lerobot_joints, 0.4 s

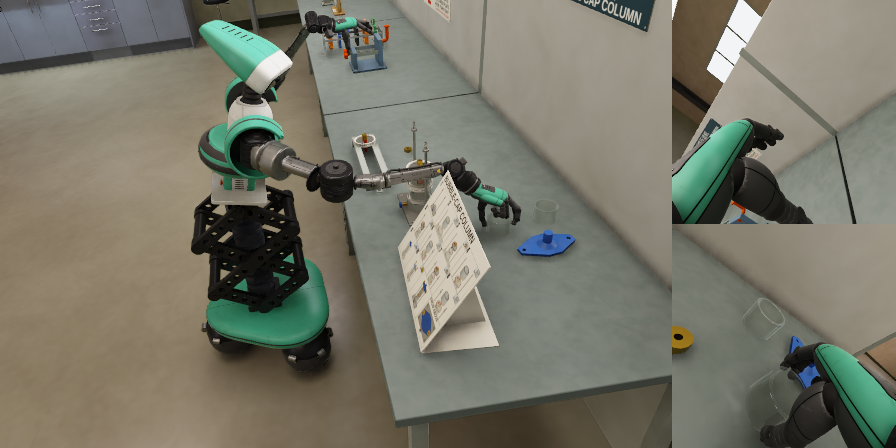R joints 93 50 -79 52 49 -48 38, 747 -507 835, 15 -19 -97, 89 -40 21, 70, tips 15 4 124, 24 92 125, 6 87 125, -10 40 66, -21 39 59. L joints 67 72 -9 117 51 -83 26, 550 410 1146, 48 25 -84, -86 -7 -51, 96, tips 15 12 123, 21 -106 124, 4 -106 125, -13 -107 122, -28 -104 102. Torso joints 151. Base. Camera 150 -1623 1740, 8 81 -58, 98 -18 -11
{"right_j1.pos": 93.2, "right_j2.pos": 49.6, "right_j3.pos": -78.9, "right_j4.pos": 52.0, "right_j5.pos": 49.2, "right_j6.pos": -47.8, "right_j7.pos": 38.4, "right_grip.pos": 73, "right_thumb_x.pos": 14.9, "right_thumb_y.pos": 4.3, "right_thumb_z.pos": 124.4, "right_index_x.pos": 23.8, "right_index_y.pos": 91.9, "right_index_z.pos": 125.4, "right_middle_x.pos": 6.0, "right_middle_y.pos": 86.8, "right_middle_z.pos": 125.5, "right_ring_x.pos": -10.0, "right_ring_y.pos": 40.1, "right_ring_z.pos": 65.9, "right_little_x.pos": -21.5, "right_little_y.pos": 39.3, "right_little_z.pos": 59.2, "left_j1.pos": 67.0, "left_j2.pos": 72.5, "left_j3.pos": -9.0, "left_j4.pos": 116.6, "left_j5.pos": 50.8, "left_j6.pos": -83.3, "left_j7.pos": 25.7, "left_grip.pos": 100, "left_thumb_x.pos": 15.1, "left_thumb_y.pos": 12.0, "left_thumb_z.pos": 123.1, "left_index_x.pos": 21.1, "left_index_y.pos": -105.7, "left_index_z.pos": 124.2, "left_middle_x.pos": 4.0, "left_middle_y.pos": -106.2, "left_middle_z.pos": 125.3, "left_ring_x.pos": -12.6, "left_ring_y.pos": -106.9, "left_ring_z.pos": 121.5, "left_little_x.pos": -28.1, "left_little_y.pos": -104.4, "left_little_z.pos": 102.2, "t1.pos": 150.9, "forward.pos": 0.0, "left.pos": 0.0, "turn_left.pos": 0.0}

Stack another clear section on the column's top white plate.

{"right_j1.pos": 93.2, "right_j2.pos": 49.6, "right_j3.pos": -78.9, "right_j4.pos": 52.0, "right_j5.pos": 49.3, "right_j6.pos": -47.8, "right_j7.pos": 38.4, "right_grip.pos": 53, "right_thumb_x.pos": 15.0, "right_thumb_y.pos": 17.8, "right_thumb_z.pos": 124.4, "right_index_x.pos": 23.1, "right_index_y.pos": 84.9, "right_index_z.pos": 125.4, "right_middle_x.pos": 6.1, "right_middle_y.pos": 80.3, "right_middle_z.pos": 124.8, "right_ring_x.pos": -9.9, "right_ring_y.pos": 40.1, "right_ring_z.pos": 64.1, "right_little_x.pos": -20.9, "right_little_y.pos": 39.3, "right_little_z.pos": 57.7, "left_j1.pos": 67.0, "left_j2.pos": 72.4, "left_j3.pos": -9.0, "left_j4.pos": 116.6, "left_j5.pos": 50.8, "left_j6.pos": -83.3, "left_j7.pos": 25.7, "left_grip.pos": 100, "left_thumb_x.pos": 15.1, "left_thumb_y.pos": 12.0, "left_thumb_z.pos": 123.1, "left_index_x.pos": 21.1, "left_index_y.pos": -105.6, "left_index_z.pos": 124.2, "left_middle_x.pos": 4.0, "left_middle_y.pos": -106.2, "left_middle_z.pos": 125.3, "left_ring_x.pos": -12.6, "left_ring_y.pos": -106.9, "left_ring_z.pos": 121.5, "left_little_x.pos": -28.1, "left_little_y.pos": -104.4, "left_little_z.pos": 102.2, "t1.pos": 150.9, "forward.pos": -0.2, "left.pos": 0.1, "turn_left.pos": 0.0}
